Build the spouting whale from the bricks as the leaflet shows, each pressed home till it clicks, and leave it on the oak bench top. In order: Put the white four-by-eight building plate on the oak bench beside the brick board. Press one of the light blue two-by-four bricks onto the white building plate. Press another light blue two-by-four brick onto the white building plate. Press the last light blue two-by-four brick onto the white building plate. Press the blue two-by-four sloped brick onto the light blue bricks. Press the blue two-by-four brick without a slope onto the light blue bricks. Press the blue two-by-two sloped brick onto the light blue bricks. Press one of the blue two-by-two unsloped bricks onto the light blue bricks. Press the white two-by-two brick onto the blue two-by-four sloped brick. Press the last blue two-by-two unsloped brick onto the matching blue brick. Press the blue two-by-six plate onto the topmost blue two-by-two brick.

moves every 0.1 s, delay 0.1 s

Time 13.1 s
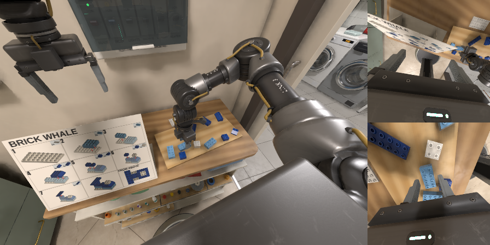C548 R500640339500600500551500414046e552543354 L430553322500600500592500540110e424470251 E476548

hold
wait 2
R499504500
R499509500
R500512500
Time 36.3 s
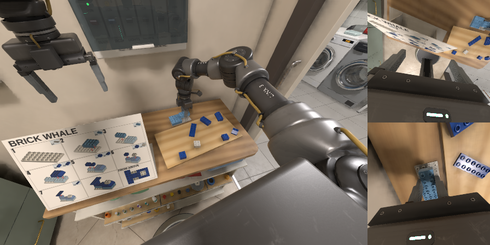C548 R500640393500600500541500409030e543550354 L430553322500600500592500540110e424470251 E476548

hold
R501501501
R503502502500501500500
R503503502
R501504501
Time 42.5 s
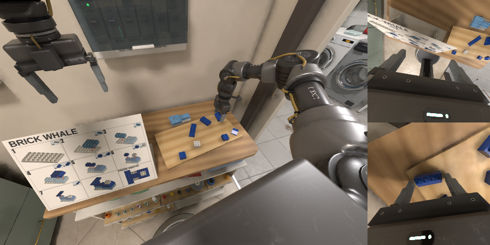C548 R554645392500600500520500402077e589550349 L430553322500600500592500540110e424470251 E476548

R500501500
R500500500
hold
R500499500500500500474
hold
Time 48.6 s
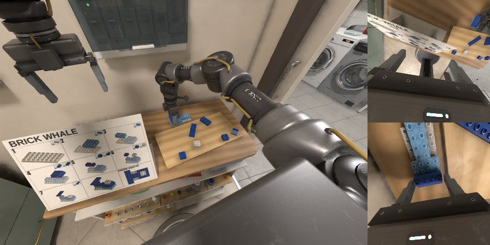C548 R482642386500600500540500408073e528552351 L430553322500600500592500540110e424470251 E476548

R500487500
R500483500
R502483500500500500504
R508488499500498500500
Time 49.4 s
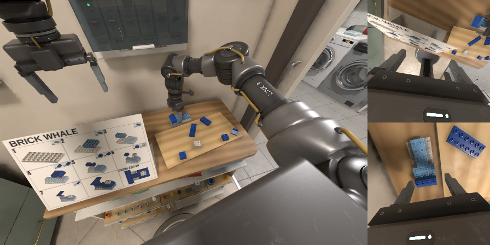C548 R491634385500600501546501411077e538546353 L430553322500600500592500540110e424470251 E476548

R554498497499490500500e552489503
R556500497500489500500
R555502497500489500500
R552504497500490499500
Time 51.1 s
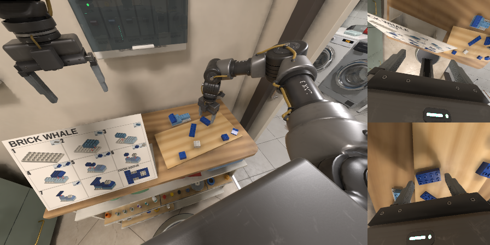C548 R532639383500600500569500427077e578545352 L430553322500600500592500540110e424470251 E476548

R501508500
R501512500
R500513500
R499511499
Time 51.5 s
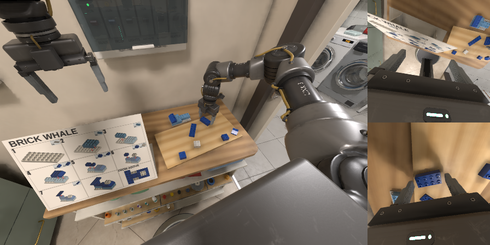C548 R532643383500600500569500427077e578546352 L430553322500600500592500540110e424470251 E476548

R500507499
R500502500
hold
hold
R500500500500500500474
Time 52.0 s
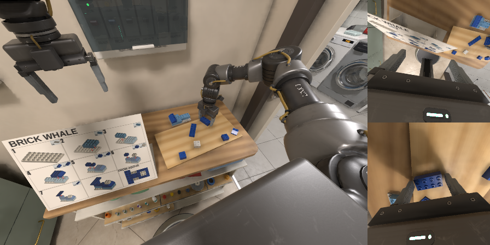C548 R532646383500600500569500427077e577548353 L430553322500600500592500540110e424470251 E476548

hold
hold
hold
hold
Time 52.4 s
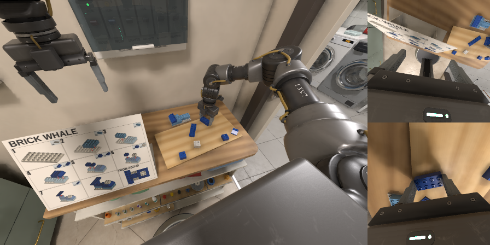C548 R532646383500600500569500427062e577548353 L430553322500600500592500540110e424470251 E476548

hold
R500496500
R500489500
R500482500e501487499
R500477499e502483498
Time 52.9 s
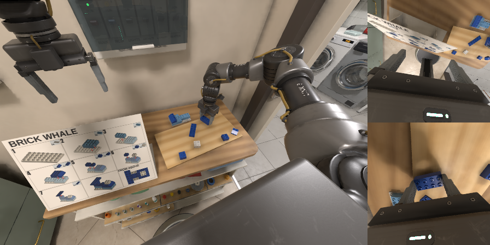C548 R532643383500600500569500427062e578547352 L430553322500600500592500540110e424470251 E476548

R495479500500501500500
R487488501500503500500
R473492504500506500500
R461493505500509500500
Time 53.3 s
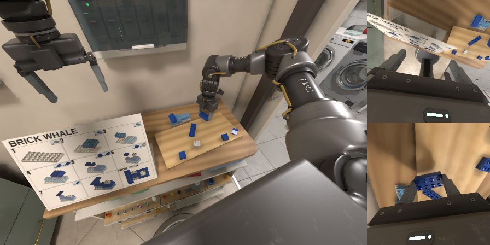C548 R529636383500600500566500425062e577542352 L430553322500600500592500540110e423470251 E476548

R449492507500511500500
R441492508500513500500
R440494508501514500500
R444496507501513500500
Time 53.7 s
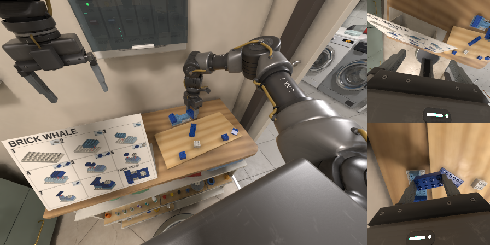C548 R507632386500600500553500415062e559542354 L430553322500600500592500540110e424470251 E476548

R455499505500510500500
R467499504500507500500
R481504503501505500500
R492509502
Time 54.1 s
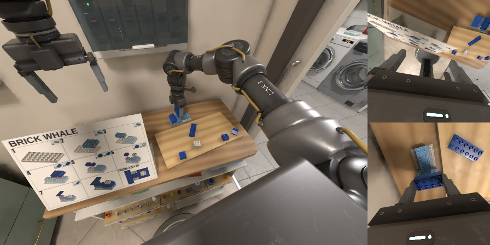C548 R491632389500600500541500409062e538545353 L430553322500600500592500540110e424470251 E476548

R499511500
R501507500
R501504500
R500501500
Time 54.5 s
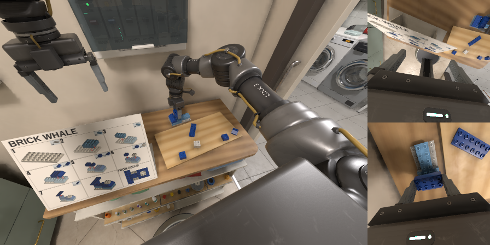C548 R489636389500600501540501408062e535547353 L430553322500600500592500540110e424470251 E476548

hold
hold
hold
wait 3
R501503500
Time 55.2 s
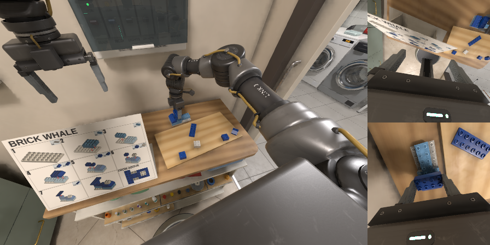C548 R489636389500600501540501408062e535548353 L430553322500600500592500540110e424470251 E476548

R502506500499500500500
R502508501
R500508501
R499508500
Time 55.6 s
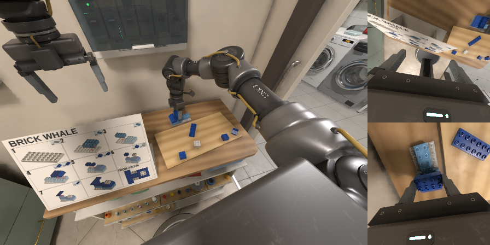C548 R490638389500600500540500408062e535549353 L430553322500600500592500540110e424470251 E476548

R499506499
R499504499
hold
hold
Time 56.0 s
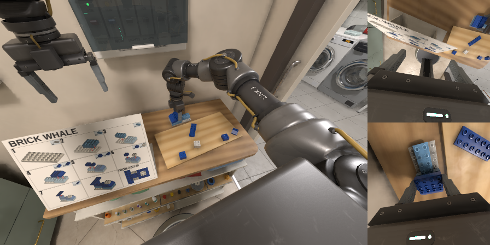C548 R490641389500600500540500408062e534551353 L430553322500600500592500540110e424470251 E476548

R500500500
R500502500
R500503500
R500507499
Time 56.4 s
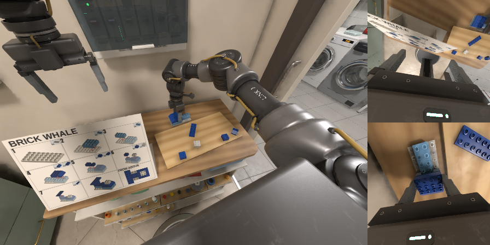C548 R490641389500600500540500408062e534551353 L430553322500600500592500540110e424470251 E476548

R500511499e498504500
R500513499500500500500
R500514500
hold
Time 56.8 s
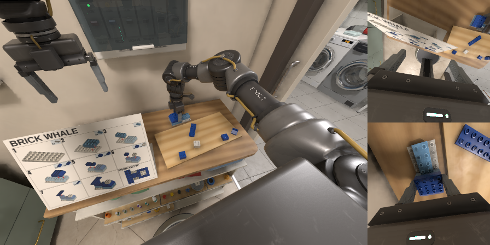C548 R489642390500600501540501408062e534552353 L430553322500600500592500540110e423470252 E476548

hold
R500506500500500500506
R500502500500500500515
R500500500500500500511
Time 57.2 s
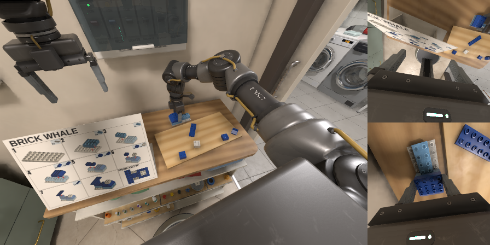C548 R489642389500600500540500408062e534552353 L430553322500600500592500540110e424470252 E476548

hold
hold
R500498499
R500493500
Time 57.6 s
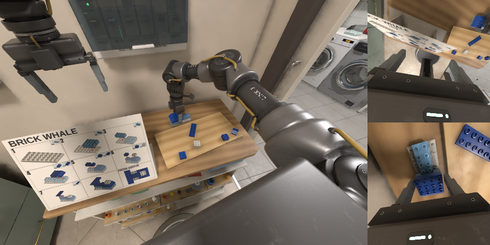C548 R490642389500600500540500408073e534551353 L430553322500600500592500540110e424470251 E476548

R500487500
R500482500
R502482499500500500472
R509488497500498500500
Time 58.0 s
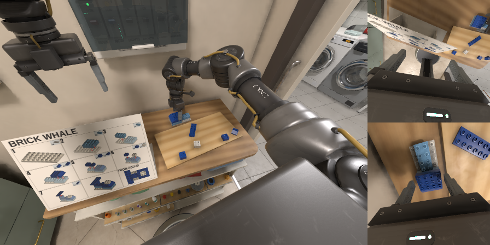C548 R489637389500600500540500408073e535548353 L430553322500600500592500540110e424470251 E476548

R519495494500496500500
R533498490500492500500
R545497486500490500500
R555497482499488500500e560488501
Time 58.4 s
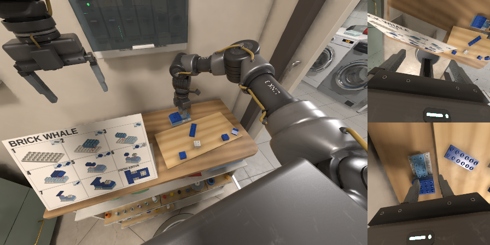C548 R500634386500600501547501412045e545545354 L430553322500600500592500540110e424470251 E476548

R561498480499486500500e565489497
R563499479499485500500
R562500479500486500500
R563501479500486499500
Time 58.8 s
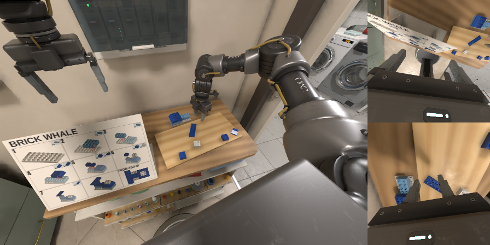C548 R524634378499600500563501423045e571542353 L430553322500600500592500540110e423470251 E476548

R563501480499486499500
R562502480499486500500
R562503479499486500500
R558503481500486500500
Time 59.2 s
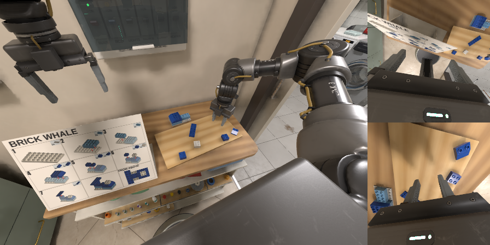C548 R550635369500600500578500437045e597542345 L430553322500600500592500540110e424470251 E476548

R551503483500488499500e541503473
R538503487500491499500
R526503491500494500500
R513506496
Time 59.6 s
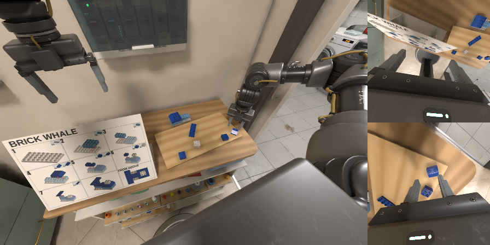C548 R569636363500600500587500450045e615544334 L430553322500600500592500540110e423470251 E476548

R505510499
R500510500
R499506500
R499502500
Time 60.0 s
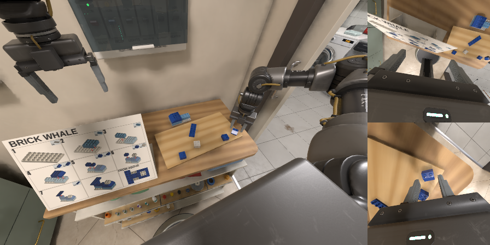C548 R571639362500600500587500451045e618546331 L430553322500600500592500540110e423470251 E476548

hold
R500500500
hold
hold
R500504500
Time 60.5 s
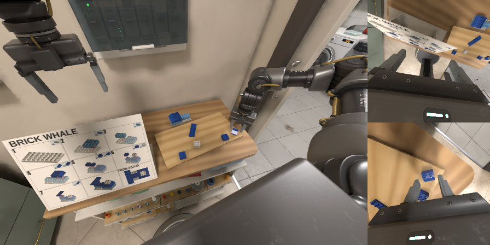C548 R571640362500600500587500451045e618546332 L430553322500600500592500540110e424470251 E476548

R500508500
R500512500
R500512500
R500510500
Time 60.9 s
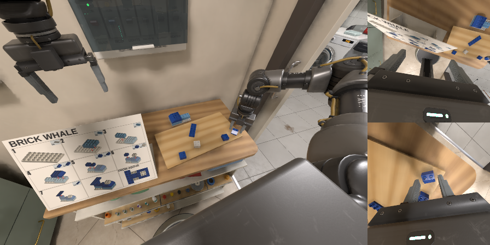C548 R571643362500600500587500451045e617547332 L430553322500600500592500540110e424470251 E476548

R500506500
R500503499
hold
hold
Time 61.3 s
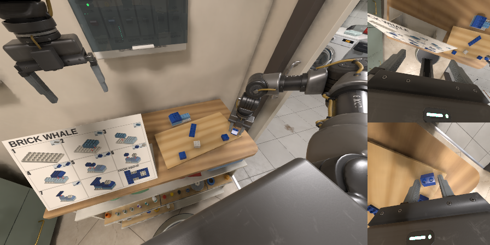C548 R571646362500600500587500451045e617548333 L430553322500600500592500540110e424470251 E476548

hold
R500500500500500500474
hold
hold
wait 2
